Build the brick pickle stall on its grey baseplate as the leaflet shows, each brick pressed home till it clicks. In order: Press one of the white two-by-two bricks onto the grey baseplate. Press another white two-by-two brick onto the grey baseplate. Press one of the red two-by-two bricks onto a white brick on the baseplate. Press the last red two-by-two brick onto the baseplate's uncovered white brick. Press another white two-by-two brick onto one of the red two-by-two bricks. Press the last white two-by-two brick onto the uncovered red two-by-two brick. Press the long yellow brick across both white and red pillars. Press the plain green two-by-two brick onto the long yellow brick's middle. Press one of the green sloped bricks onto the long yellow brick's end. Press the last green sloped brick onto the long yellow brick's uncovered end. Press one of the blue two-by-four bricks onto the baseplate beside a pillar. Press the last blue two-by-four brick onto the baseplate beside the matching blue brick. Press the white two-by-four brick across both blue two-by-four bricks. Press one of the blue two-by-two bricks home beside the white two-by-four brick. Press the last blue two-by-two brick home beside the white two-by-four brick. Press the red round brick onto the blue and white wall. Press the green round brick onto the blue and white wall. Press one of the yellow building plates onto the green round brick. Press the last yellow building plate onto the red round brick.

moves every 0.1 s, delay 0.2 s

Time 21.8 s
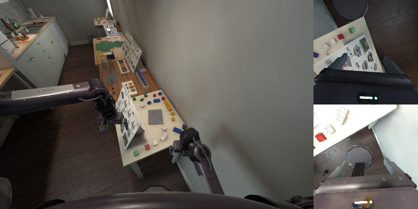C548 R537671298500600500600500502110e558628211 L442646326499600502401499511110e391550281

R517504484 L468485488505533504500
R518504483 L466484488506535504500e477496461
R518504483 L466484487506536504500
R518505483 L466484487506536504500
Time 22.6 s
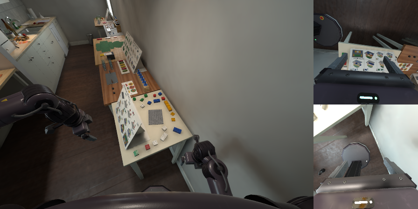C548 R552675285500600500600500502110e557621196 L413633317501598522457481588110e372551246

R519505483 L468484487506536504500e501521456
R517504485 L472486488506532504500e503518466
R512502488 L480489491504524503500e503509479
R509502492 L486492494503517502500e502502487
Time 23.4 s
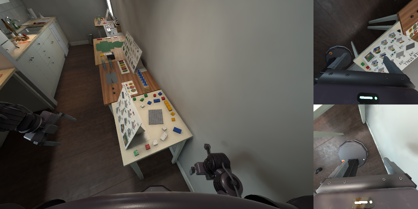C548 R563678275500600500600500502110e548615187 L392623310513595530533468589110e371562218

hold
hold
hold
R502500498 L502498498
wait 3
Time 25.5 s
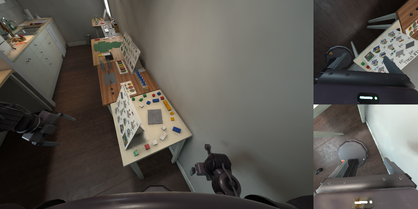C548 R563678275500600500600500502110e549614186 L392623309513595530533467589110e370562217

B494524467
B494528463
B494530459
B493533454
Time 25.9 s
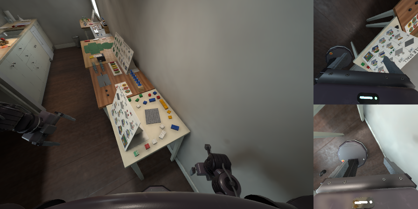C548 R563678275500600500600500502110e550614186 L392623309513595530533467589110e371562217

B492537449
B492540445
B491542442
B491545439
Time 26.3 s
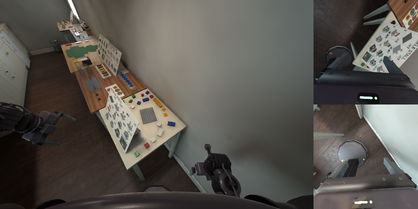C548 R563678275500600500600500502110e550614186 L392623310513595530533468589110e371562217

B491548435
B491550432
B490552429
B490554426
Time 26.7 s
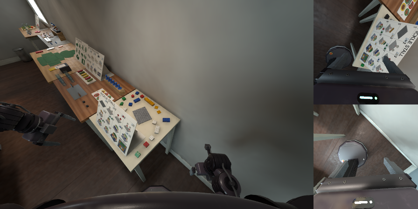C548 R563678275500600500600500502110e546614184 L392623310513595530533467589110e368562220

B489556424
B489557422
B490559420
B490560419
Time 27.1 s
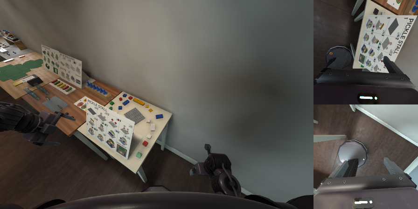C548 R563678275500600500600500502110e550614186 L392623310513595530533467589110e371562218

B489560417
B489561416
B489562416
B489562415
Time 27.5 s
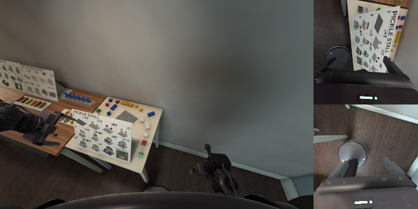C548 R563678275500600500600500502110e550614186 L392623310514595530533467589110e371562218

B489562415
B489562416
B489562417
B490560418
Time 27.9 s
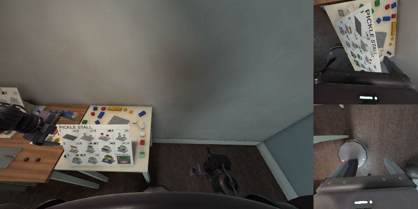C548 R563678275500600500600500502110e550614187 L392623310514595530533467589110e371562218

B490559418
B489558420
B489557422
B490556424
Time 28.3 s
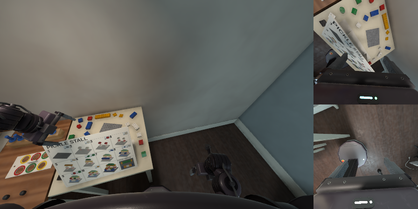C548 R563678275500600500600500502110e550614187 L393623310514594530533467589110e372562218

B490554426
B490552429
B491550432
B491548435
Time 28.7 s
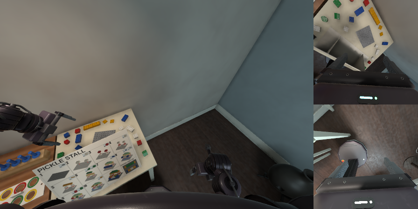C548 R563678275500600500600500502110e550614187 L393623310514595530533467589110e371562218

B491545438
B491542442
B492540445
B492537449
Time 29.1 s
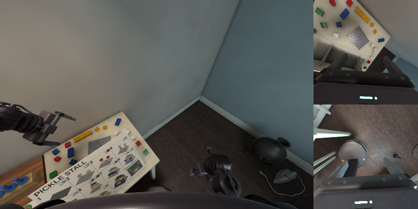C548 R564678275500600500600500502110e550614186 L393623310514595530533467589110e372562218

B493534454
B493531458
B494527462
B495524467
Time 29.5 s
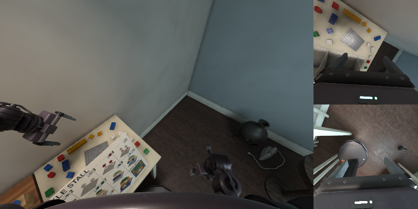C548 R563678275500600500600500502110e550614186 L393623310514595530533467589110e372562218

B495520472
B496517477
B497513481
B498510486
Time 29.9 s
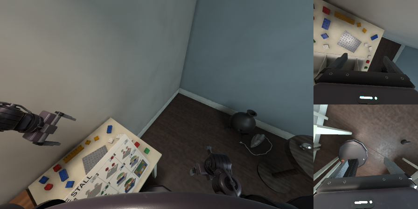C548 R564678275500600500600500502110e550614186 L393623310514595530533467589110e372562217

B498506492
B499503497
hold
hold
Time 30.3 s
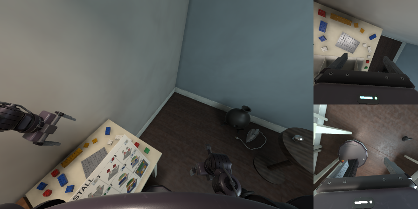C548 R564678275500600500600500502110e550614186 L393623309514595530533467589110e372562217

hold
hold
hold
L501509491499499501460
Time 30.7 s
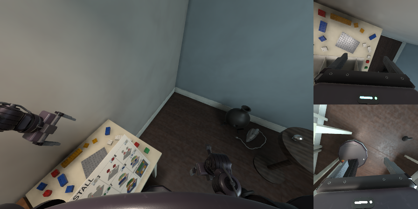C548 R563678275500600500600500502110e550614186 L392623309513595530533467589110e371562217

L502519482498499501460e502495488
L502527475497498501460e503492484
L502533471496498502460
L501539467495498503460
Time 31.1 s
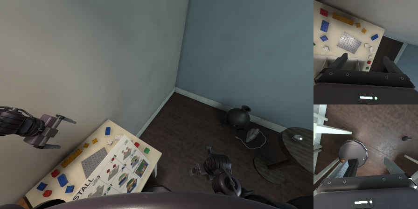C548 R563678275500600500600500502110e550614186 L393627306512595528532469589108e372561214

L501543464494497502466
L502545463495497502500e505500485
L502545462495497502500e505501488
L502545461494497502500e502498492
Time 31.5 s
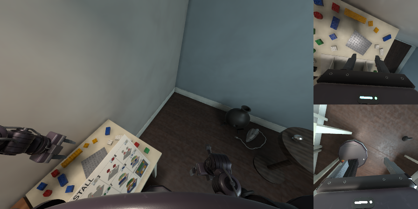C548 R563678275500600500600500502110e550614186 L393644292509597521530477593050e373559208

L501544462494497503500e500497498
L501544462494497503500e497493507
L501544463495497502500e493485521
L502545462495497502500e490486534
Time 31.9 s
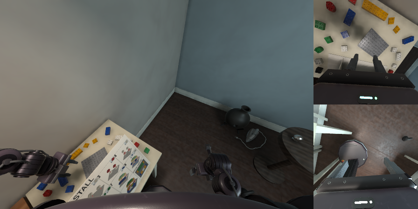C548 R563678275500600500600500502110e550614186 L393665276505599513526487596045e375559205

L502543463494497502500e491495540
L502534471495498501500e493503534
L502524479497498501500e497506523
L502516485e498507516
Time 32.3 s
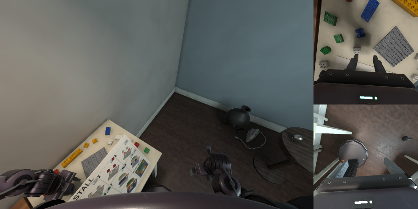C548 R563678275500600500600500502110e550614186 L393687258501600503522497598045e371555221

L501510489499499500500
L501505494
hold
L501499499
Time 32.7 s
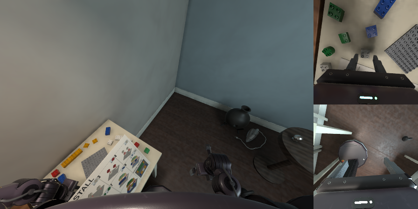C548 R563678275500600500600500502110e550614186 L393694252500600500520500598045e370557226

hold
hold
L501507500
L501515500
L501517500
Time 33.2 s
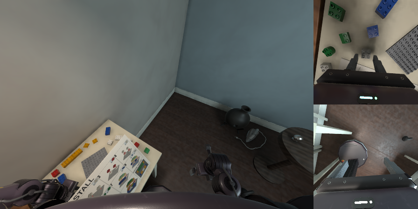C548 R563678275500600500600500502110e550614186 L393695252500600500520500598045e370557226

L501515499
L501510499
L501505499500500501475e501504502
hold
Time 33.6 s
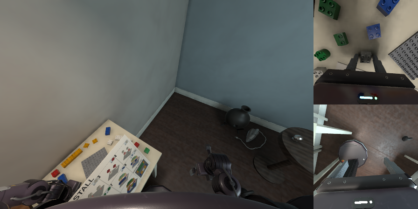C548 R563678275500600500600500502110e550614186 L394702252501600500520500598045e370562233

hold
hold
hold
hold
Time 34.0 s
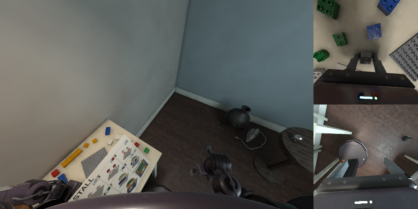C548 R563678275500600500600500502110e550614186 L393702252500600500520500598042e370563234

hold
hold
L501497499
L501486499
L500474501500499500500
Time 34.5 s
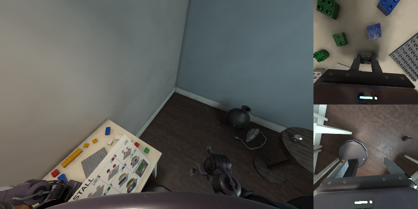C548 R563678275500600500600500502110e550614186 L393702252500600500520500598030e370563233

L498471512500492500500
L496475525500484500500
L494480538500477500500
L492484547500472500500
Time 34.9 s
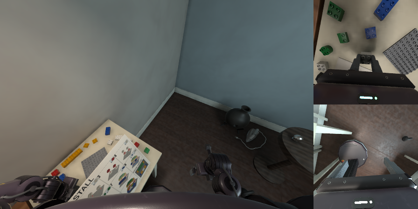C548 R563678275500600500600500502110e550614186 L392692256500600500511500599030e370557228

L490491556500467500500
L490499559500465500500
L492510550500470500500
L494519536500477500500
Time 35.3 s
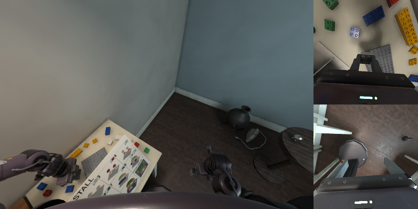C548 R563678275500600500600500502110e550614186 L388687278500600500467500594030e370559232

L496520524500485500500
L498515515501491501500
L499511507501495501500
L500510501
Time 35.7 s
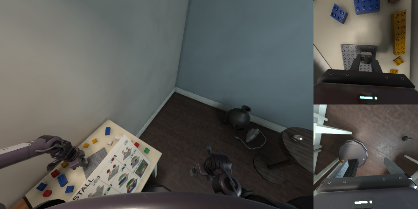C548 R563678274500600500600500502110e550614185 L386695293500600500439500579030e373568247

hold
L501501499
L501499499
hold
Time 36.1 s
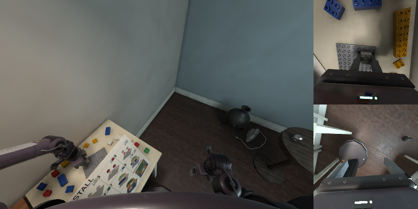C548 R563678275500600500600500502110e550614186 L385698294500600500437500578030e374570249

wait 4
L501501499
L501503498
L501503498
L501503499
L501506499
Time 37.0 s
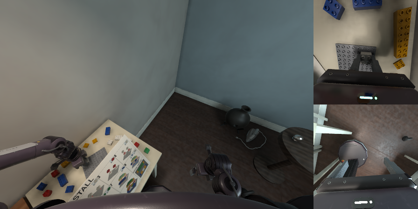C548 R563678275500600500600500502110e550614186 L385699294500600500437500578030e374570249

L501509499
L501508499
hold
hold
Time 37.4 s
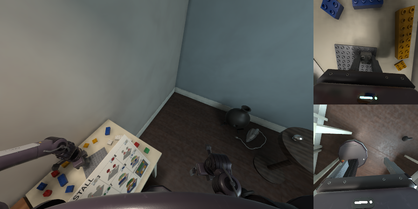C548 R563678275500600500600500502110e550614186 L385701294500600500437500578030e374572251

hold
L501503499
L501500499500500500515
hold
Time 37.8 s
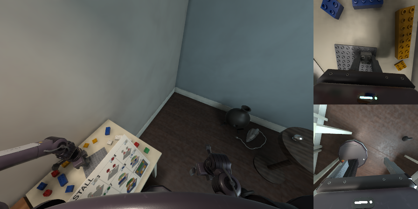C548 R563678275500600500600500502110e550614186 L385701295500600500437500578030e374572251

hold
hold
hold
hold
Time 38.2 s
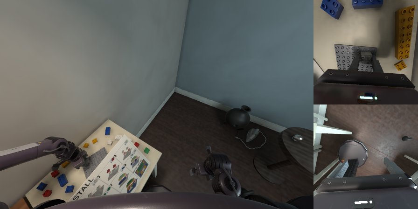C548 R563678275500600500600500502110e550614186 L385701294500600500437500578041e375571250

L501497499
L500491499
L502483500
L508476503500498500500
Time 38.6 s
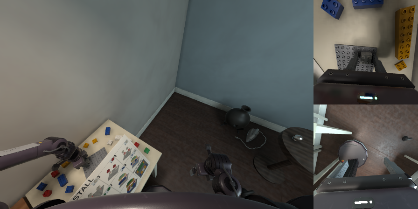C548 R563678275500600500600500502110e550614186 L386700294500600500437500578045e375571250

L516472507500497500500
L525473513500496500500
L534478518500495500500e503498513
L542485522500494500500e507502524
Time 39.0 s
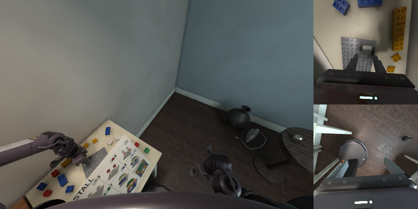C548 R563678275500600500600500502110e550614186 L390690297500600500435500576045e373567247

L547491526500493500500e512508532
L550497527499493500500e517515536
L552503528500493500500e522518539
L552508528500493500500
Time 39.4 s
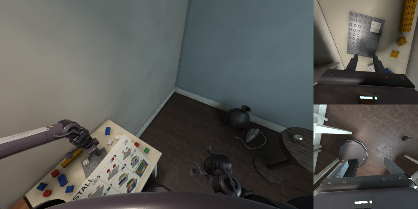C548 R563678275500600500600500502110e550614186 L408684307500600500428500569045e376568256

L552509528500493500500
L553511527500493500500
L550512526500493500500
L541510522500494500500
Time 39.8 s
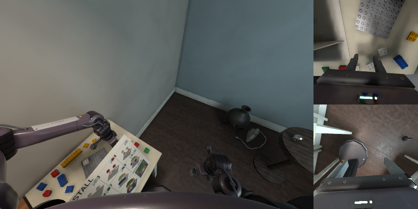C548 R563678274500600500600500502110e550614185 L431688320500600500421500561045e387577272

L530507516501496500500
L520505509501497500500
L513503506e514502509
L506501503
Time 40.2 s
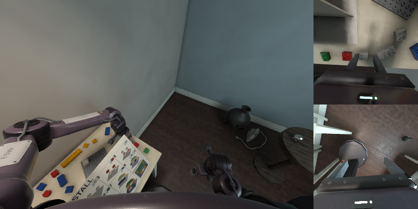C548 R563678274500600500600500502110e549614185 L448693329500600500416500554045e403585284

hold
L500500498
hold
hold
hold
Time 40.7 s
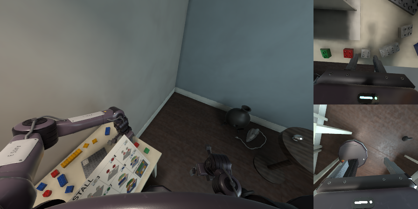C548 R563678274500600500600500502110e550614185 L450693330500600500415500553045e405585286

hold
hold
L499499499
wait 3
L500508499500499500500
L499517498
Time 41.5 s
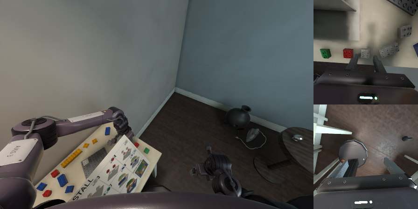C548 R563678274500600500600500502110e550614185 L449693330500600500416500554045e404585286

L499519498500499500500
L500515499
L501510499
L501505499500500500475
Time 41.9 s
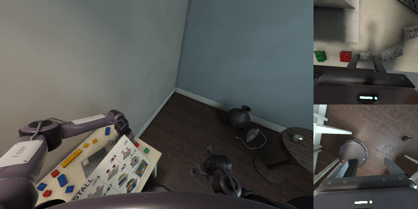C548 R563678274500600500600500502110e550614185 L449700330500600500415500552045e407588285

hold
hold
hold
hold
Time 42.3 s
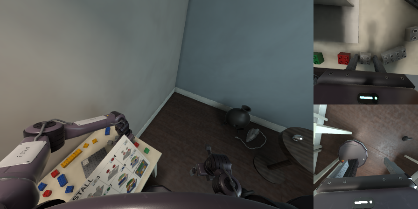C548 R563678274500600500600500502110e550614185 L449703330500600500415500552039e408589286

hold
L500498499
L500492499
L499484498
L492477495500503500500
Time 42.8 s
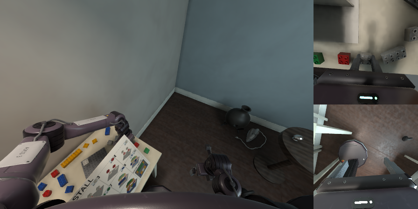C548 R563678274500600500600500502110e550614185 L449702330500600500415500552030e408589285

L482473491500505500500
L472475486500507500500
L464479482500508500500e469479482
L455486478500509500500
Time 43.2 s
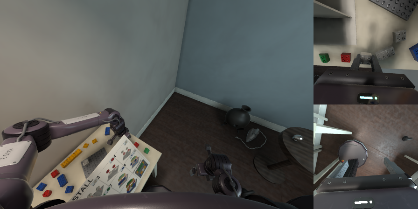C548 R563678274500600500600500502110e549614185 L443692327500600500418500557030e401584283

L450492476500511500500
L448500474500511500500
L450507475500510500500
L459515479500509500500
